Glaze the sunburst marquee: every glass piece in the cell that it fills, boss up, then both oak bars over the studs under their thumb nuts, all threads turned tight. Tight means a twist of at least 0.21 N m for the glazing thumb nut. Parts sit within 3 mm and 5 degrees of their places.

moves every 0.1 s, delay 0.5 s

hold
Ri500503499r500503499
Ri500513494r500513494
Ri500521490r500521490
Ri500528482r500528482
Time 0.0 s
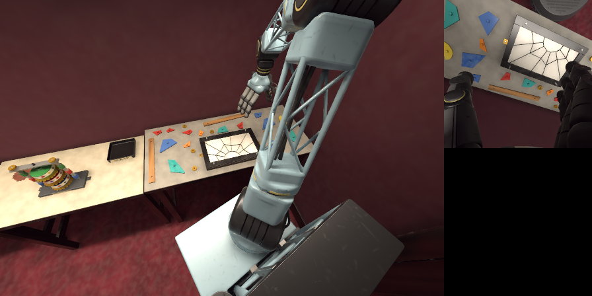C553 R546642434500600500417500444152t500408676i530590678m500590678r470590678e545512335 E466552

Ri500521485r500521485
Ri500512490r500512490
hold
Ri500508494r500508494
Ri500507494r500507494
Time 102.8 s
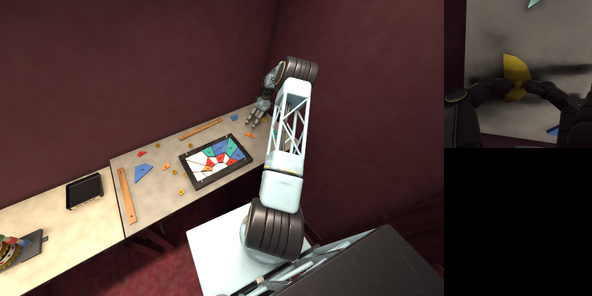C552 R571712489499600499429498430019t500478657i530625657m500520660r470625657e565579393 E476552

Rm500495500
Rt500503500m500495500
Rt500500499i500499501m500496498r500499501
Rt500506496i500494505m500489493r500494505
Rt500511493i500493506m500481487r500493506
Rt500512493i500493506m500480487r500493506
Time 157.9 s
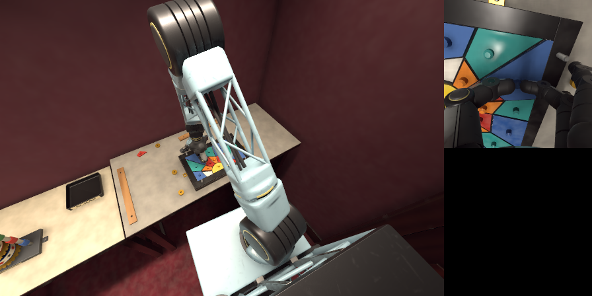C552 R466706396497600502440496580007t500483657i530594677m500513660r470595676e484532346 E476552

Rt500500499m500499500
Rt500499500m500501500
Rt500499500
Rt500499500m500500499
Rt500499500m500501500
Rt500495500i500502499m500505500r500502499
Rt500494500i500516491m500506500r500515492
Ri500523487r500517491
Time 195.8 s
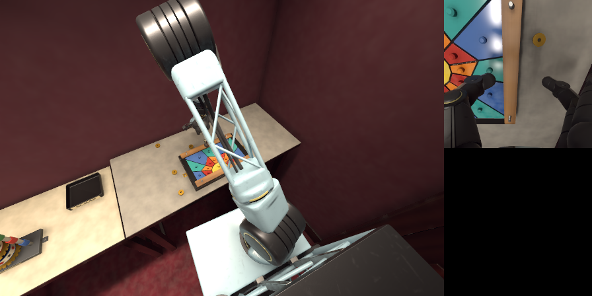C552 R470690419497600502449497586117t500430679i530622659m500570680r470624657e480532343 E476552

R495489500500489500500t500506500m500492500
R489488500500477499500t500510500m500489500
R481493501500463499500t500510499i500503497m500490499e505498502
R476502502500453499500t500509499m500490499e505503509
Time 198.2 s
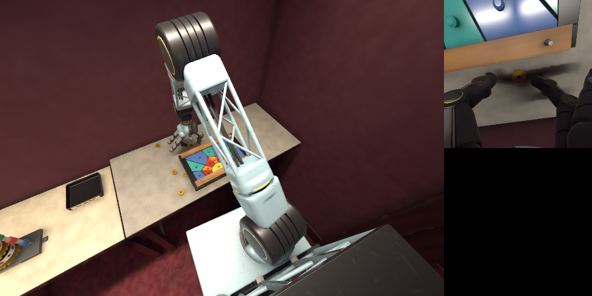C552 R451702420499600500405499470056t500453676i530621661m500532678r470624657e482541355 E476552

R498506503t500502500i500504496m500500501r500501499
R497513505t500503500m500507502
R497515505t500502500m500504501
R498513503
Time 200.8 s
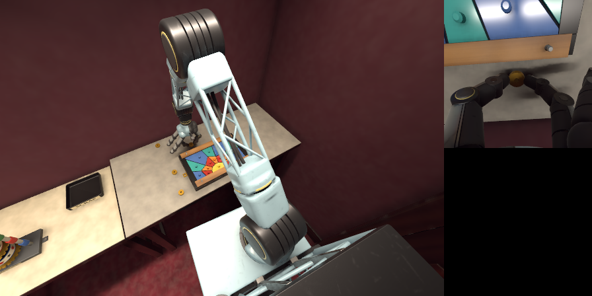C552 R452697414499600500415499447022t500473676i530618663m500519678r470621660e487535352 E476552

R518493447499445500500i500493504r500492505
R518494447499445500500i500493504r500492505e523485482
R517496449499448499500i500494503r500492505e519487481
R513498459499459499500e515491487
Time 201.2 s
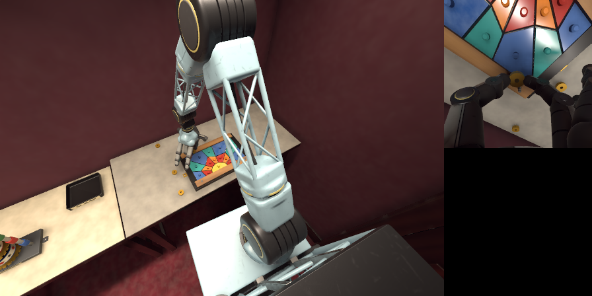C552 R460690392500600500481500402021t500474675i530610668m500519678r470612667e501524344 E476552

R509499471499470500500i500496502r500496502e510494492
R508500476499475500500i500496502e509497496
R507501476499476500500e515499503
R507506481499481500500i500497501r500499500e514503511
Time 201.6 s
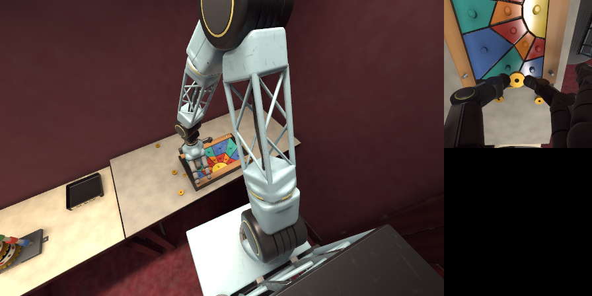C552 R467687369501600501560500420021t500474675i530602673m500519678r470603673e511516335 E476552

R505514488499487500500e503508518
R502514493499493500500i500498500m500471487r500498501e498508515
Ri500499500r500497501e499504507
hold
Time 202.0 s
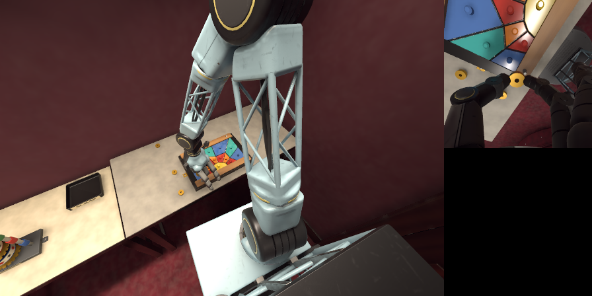C552 R471687357501600501588500452021t500474675i530597676m500519678r470599675e517514333 E476552

hold
hold
hold
R502502504501500501500
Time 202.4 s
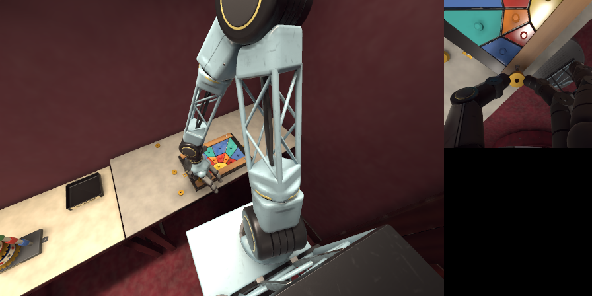C552 R473692353500600500593499464021t500474675i530594676m500519678r470597676e517516338 E476552

R503504508e503503507
R503506506501500501500e504504510
R502506503e501504508
R500505501e499504506
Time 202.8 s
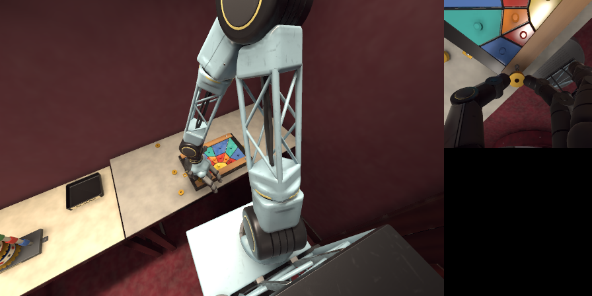C552 R473692353500600500593499463021t500474675i530594676m500519678r470595676e517516338 E476552

R499505500e499504506
R500505500e499504506
R500504500e500503506
R500502500
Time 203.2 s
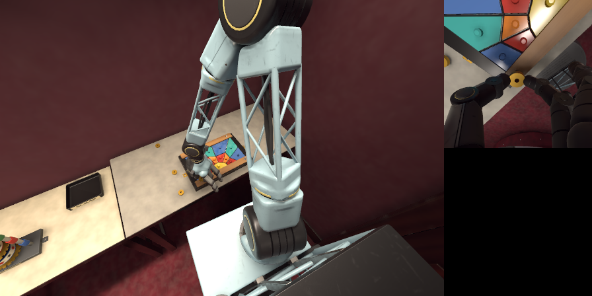C552 R473694355499600501593501464021t500474675i530594676m500519678r470595676e518518341 E476552

hold
hold
R500501500
R500503500e500503505
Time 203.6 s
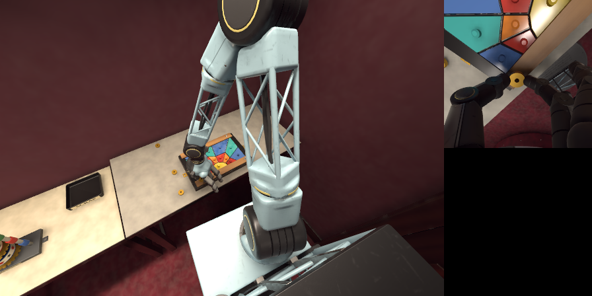C552 R473696355499600501593501464021t500475675i530594676m500519678r470595676e518520344 E476552

R500504500e501504508
R500504501e501504507
R500503500e500503504
R500502501500503500500
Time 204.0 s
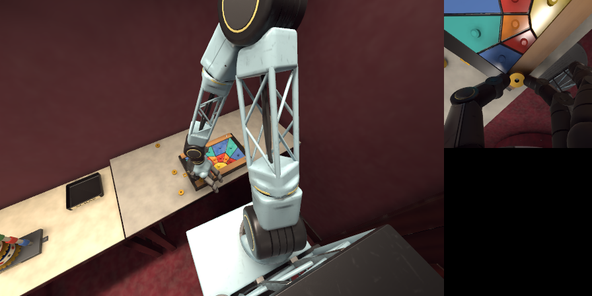C552 R473696355499600501593501464021t500474675i530594676m500519678r470595676e517520344 E476552

R500502500500521501500
R499501500501540501500
R499501500501551500500
R499502500500555500500
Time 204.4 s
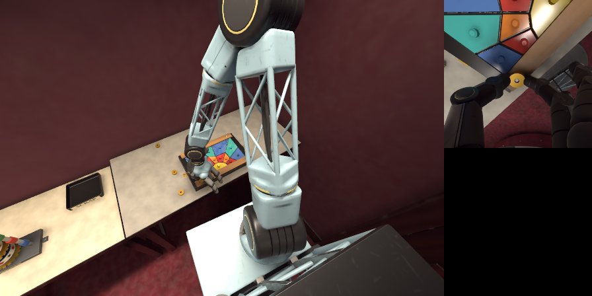C552 R473698355499600501593501464021t500474675i530594676m500519678r470595676e518521347 E476552

R499501500500556500500
R499501501500557500500
R499502501500558500500
R500501501501559500500e478499484
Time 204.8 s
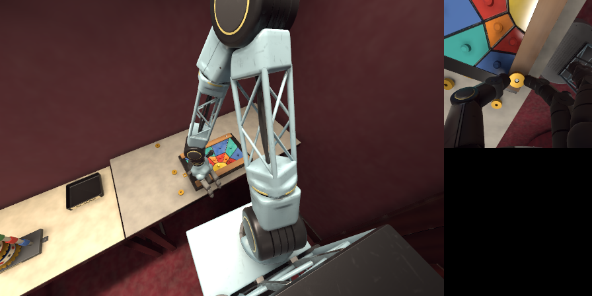C552 R473698355499600502564502423021t500474675i530594676m500519677r470595676e512520343 E476552

R500501501501559500500
R499501501500558500500
R500501502500558500500
R500501502500559500500
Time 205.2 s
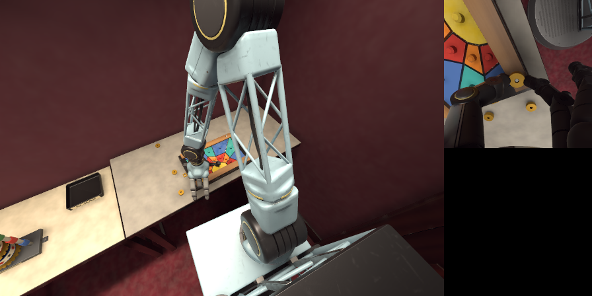C552 R473698355500600501484501401021t500474675i530594676m500519677r470595676e505519337 E476552

R500501502501559500500
R501501502500558500500e482501488
R501501501500558500500
R501501501500558500500
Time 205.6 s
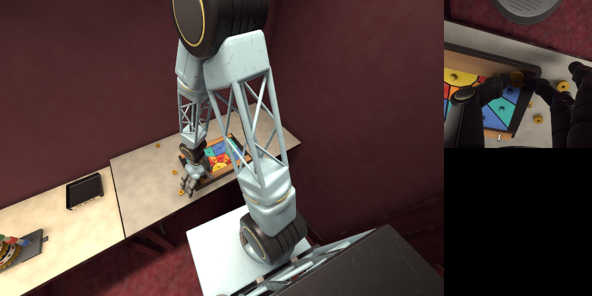C552 R472698355501600500414501450021t500474675i530594676m500519677r470595676e498518332 E476552

R501501501500559500500
R501501501500559500500
R501501501500558500500
R501501500500558500500
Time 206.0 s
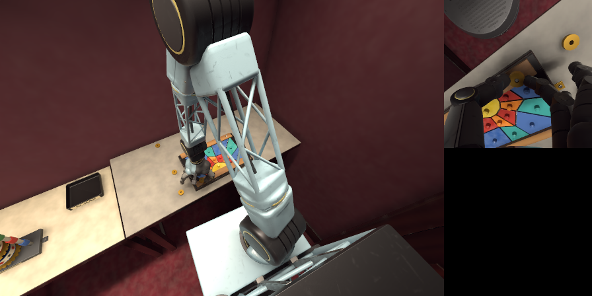C552 R473698356501600499406501534021t500474675i530594676m500519677r470595676e492519327 E476552

R501501500500559500500
R501501500500559500500
R501501499500557500500
R500501499500556500500
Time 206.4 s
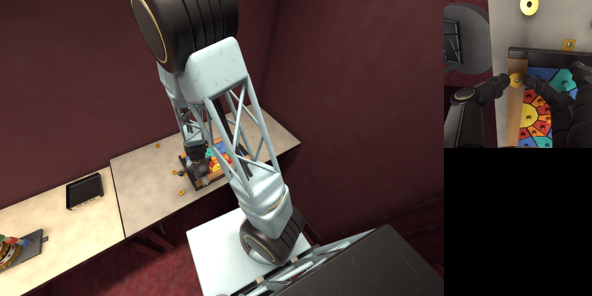C552 R473698357500600499467501594021t500474675i530594676m500519677r470595676e487519323 E476552

R500501499500555500500e480506484
R500501499500553500500
R499501499500551501500
R499501499500548501500e481508485
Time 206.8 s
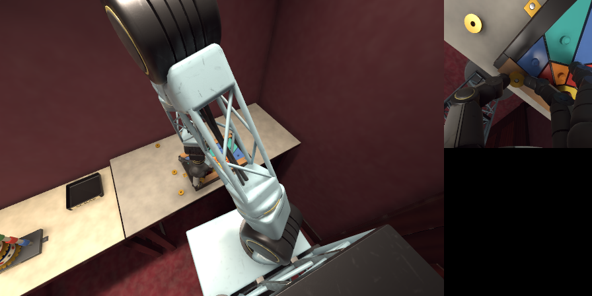C552 R474698356499600500551501586021t500474675i530594676m500519677r470595676e480520318 E476552

R499501499499547500500
R498501499500546500500
R498501499500545500500
R498501500500545501500
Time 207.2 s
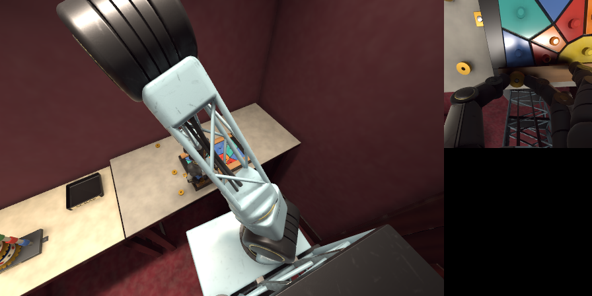C552 R474698356498600501597501523021t500474675i530594676m500519677r470595676e473522311 E476552

R498501500500544500500e482511484
R498501500500544500500
R498501500500535500500
R498501500500518501500
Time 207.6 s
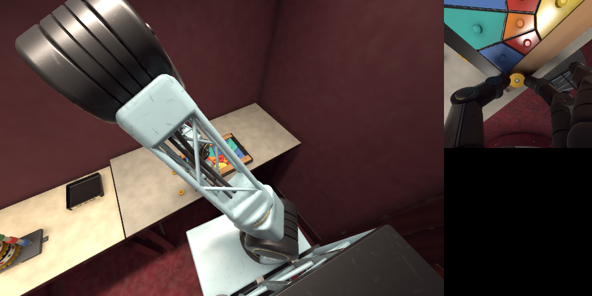C552 R474699355499600501590501456021t500474675i530594676m500519677r470595676e464526304 E476552

hold
hold
Rt500515495m500477491
R499500500t500506498m500491497
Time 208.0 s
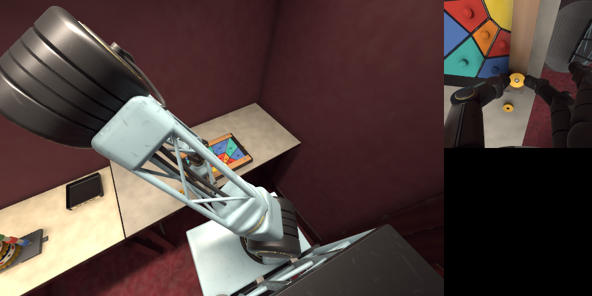C552 R474698355500600502548501412021t500474675i530594676m500519677r470595676e458530297 E476552

Rt500499500m500500501
R499499500500497500500m500501500
R499495501500479500500t500499500e507495501
R500492502499460499500t500499500m500500499e515489505
R501493502499452499500t500497500m500501499e520487511
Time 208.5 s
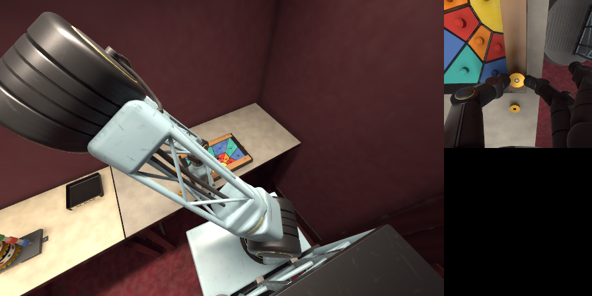C552 R474698355500600502544502410022t500474675i530594676m500519678r470595676e458530297 E476552

R500497502500451500500t500496500m500503499e520488514
R500499501500452500500t500498500i500504498m500504500r500504498
R500500500500451500500i500515492m500505500r500515492
R500500500500450500500i500517491r500517491
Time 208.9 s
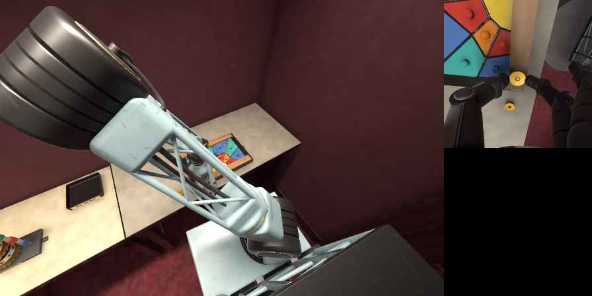C552 R474697355500600501569500428026t500473676i530594676m500522678r470595676e461527298 E476552

R501500500500449500500i500521487r500516490
R500500500500449500500i500517488r500516489
R500499500500448500500i500512491r500513490
R500499500500446500500i500508494
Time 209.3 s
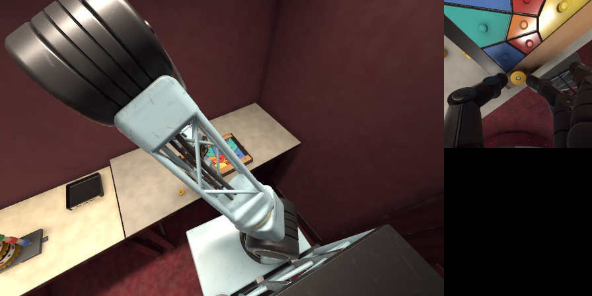C552 R474696356500600500600500494032t500470676i530598674m500525678r470599674e470523305 E476552

R501500500500445500500r500504497
R501500500500444500500r500503497
R500500500500443500500r500502498
R500500500500443500500
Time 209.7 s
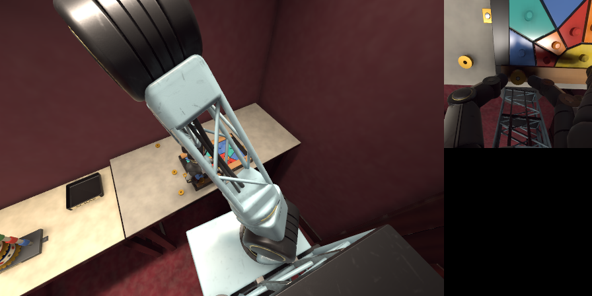C552 R474696356500600500574500567034t500470676i530620660m500528678r470621661e478519312 E476552

R500500500500443500500
R501500500499443500500
R501500500499443500500
R500500500500443500500
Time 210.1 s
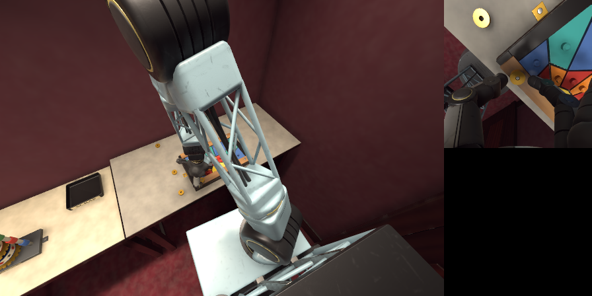C552 R473696356500600501497499600034t500470676i530625657m500528678r470624657e487517318 E476552

R500500500500443500500
R501500500500443500500
R501500501500444500500e513500511
R500500500500444500500
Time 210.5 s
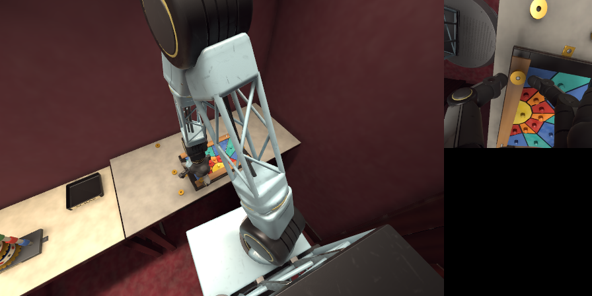C552 R473696356500600500421500561034t500470676i530624657m500528678r470624657e494517325 E476552

R500500500500443500500
R501500500500443500500
R501500500499443500500
R500500500499443499500
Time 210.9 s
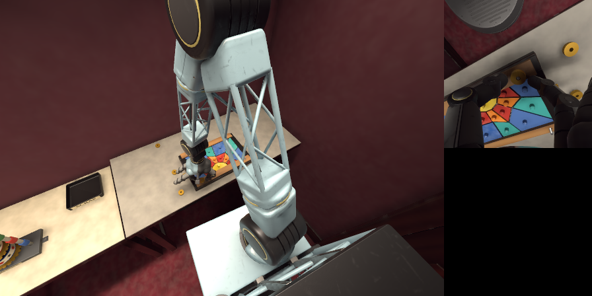C552 R473696356500600500402500478034t500470676i530624657m500528678r470624657e500517330 E476552

R500501501500443500500e513504513
R499503500500443500500
R499503500500443500500
R500504501500444500500
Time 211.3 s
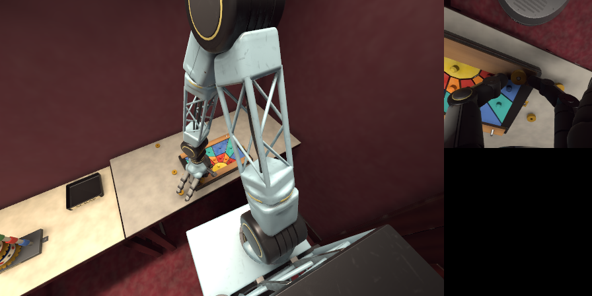C552 R473696356500600500455500411034t500470676i530624657m500528678r470624657e507517336 E476552

R501503500500445500500
R500502499500447500500
R499502500499460500500
R500501501500481500500
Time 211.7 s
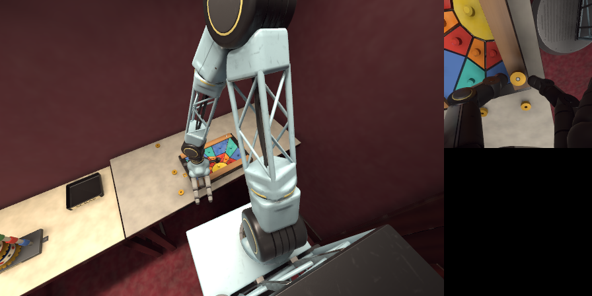C552 R473697356500600500540500408034t500470676i530624657m500528678r470624657e514519342 E476552

R500500500500496500500
hold
hold
Rt500503500m500497500
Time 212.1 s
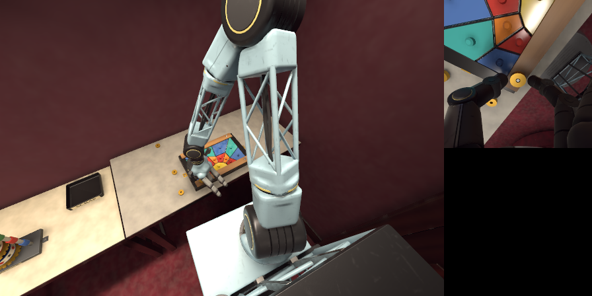C552 R473698356500600500592500461034t500470676i530624657m500528678r470624657e521523350 E476552

Rt500505500m500496500
hold
Rt500504500m500496500
Rt500504500m500496500
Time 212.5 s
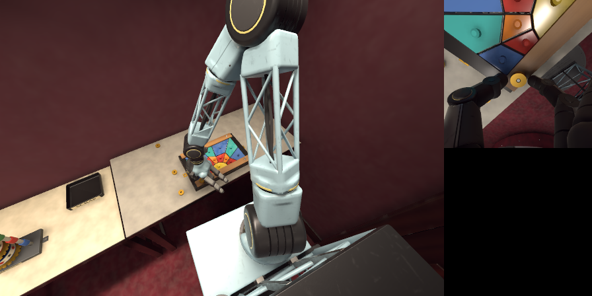C552 R473698356500600500593500464034t500470676i530624657m500528678r470624657e521523350 E476552

R500500500500503500500t500504500m500501500
R500500500500521500500t500501500m500499500
R500500500500541500500t500508497i500498502m500486495r500497503
R501500500500551500500t500516494i500495505m500472489r500493506
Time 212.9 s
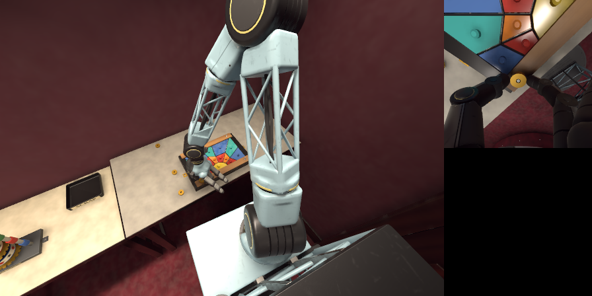C552 R473698356500600500593500464027t500474676i530624657m500524678r470624657e521523350 E476552

R501500500501553500500t500523490i500491508m500464483
R500500500501555500500i500491507m500466484r500492506
R500499500500557500500i500492506m500466484r500492506e481495482
R501499500500557500500t500523491i500492506r500492506
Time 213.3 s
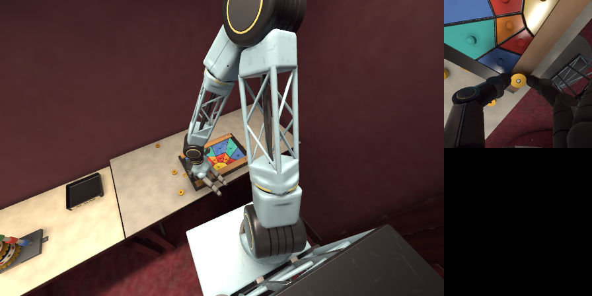C552 R473698356500600500578500437025t500476676i530624657m500524678r470624657e518522348 E476552

R500499500500557500500t500522491i500492505r500492505
R500499500500557500500i500492505r500492505
R500499500500557500500i500495503r500492505
R500499500500557500500i500494503r500492505
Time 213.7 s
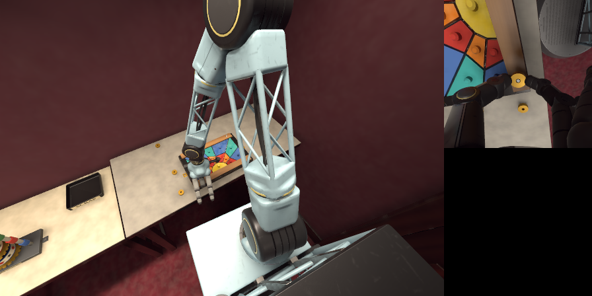C552 R473698356500600500504500400021t500477675i530614665m500522677r470615665e509519340 E476552

R500499500500557500500i500494503r500493504
R500499500500557500500
R500499500500557500500i500495503
R500499501500557500500i500495502r500498501
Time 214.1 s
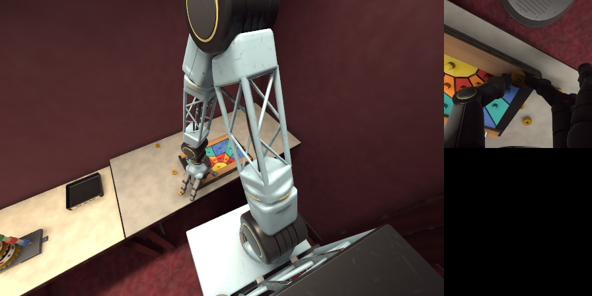C552 R473698356500600500426500433021t500477675i530606671m500522677r470606671e502518335 E476552

R500499501500557500500
R500499500500557500500e482500485
R500499500501557500500i500498501
R500499500501557500500
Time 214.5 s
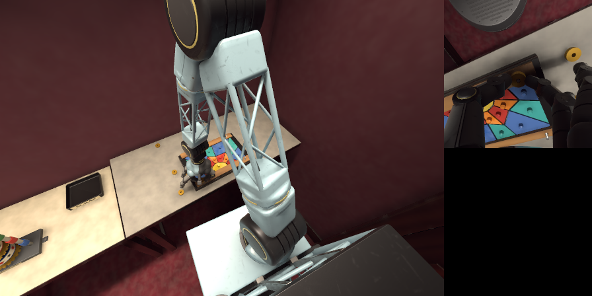C552 R474698356500600500401500514021t500477675i530600674m500522677r470599675e496518330 E476552

R500499501500557500500
R500500501500557500500
R500500500500557500500
R501499500500557500500
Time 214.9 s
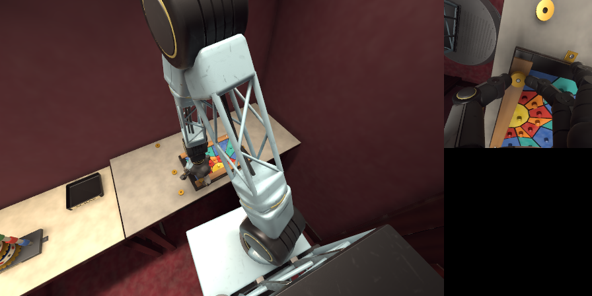C552 R474698356500600500448500585021t500477675i530596676m500522677r470598675e489518324 E476552

R500499500500555500500
R500500500501553500500
R500500500501551500500
R500499500500550500500e477508480
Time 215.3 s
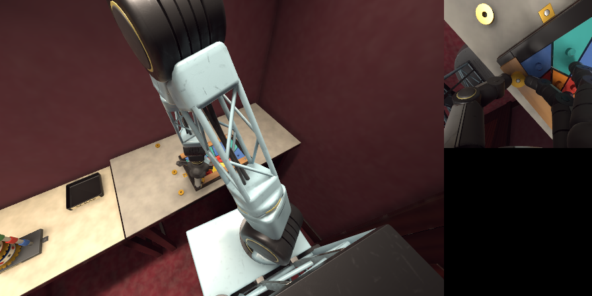C552 R474698356500600500532500595021t500477675i530594677m500522677r470598675e482520318 E476552

R500499500500549500500
R500500500500548499500
R500499500499547500500
R500499500500546500500
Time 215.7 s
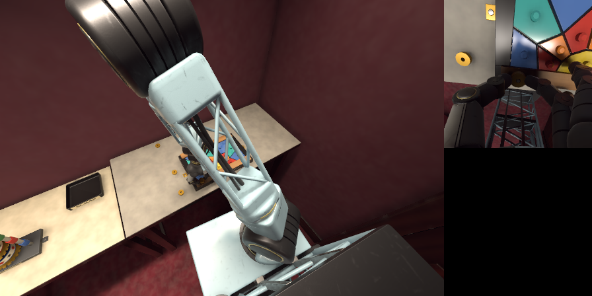C552 R474698356499600501591500541021t500477675i530594677m500522677r470598675e474522312 E476552

R500500500500545500500
R500500500500544500500e480512483
R500499500499544500500
R500499500500531500500
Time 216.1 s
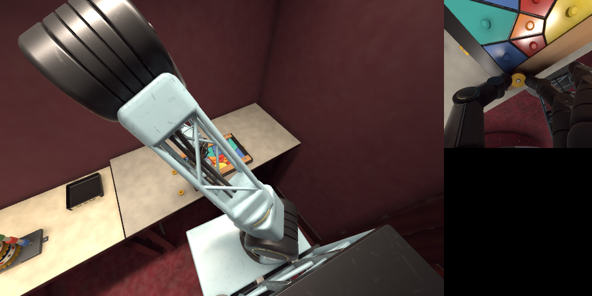C552 R474698356500600500595500468021t500478675i530594677m500522678r470598675e465526304 E476552

R500500500500512500500
hold
hold
Rt500514494m500476490
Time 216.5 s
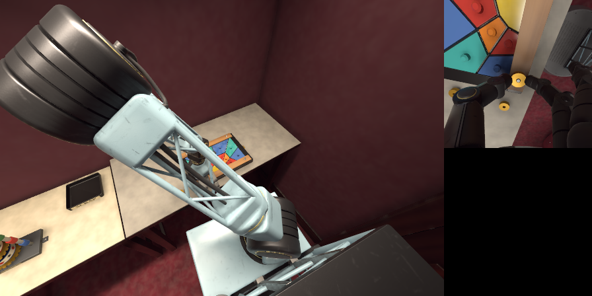C552 R474698356500600500553500415021t500478675i530594677m500522678r470598675e457530298 E476552

R500499500t500503499m500494498
Rt500499500m500501500
R500498500500497499500
R500496500500481499500t500499500
R500494500500463500500t500499500m500500499
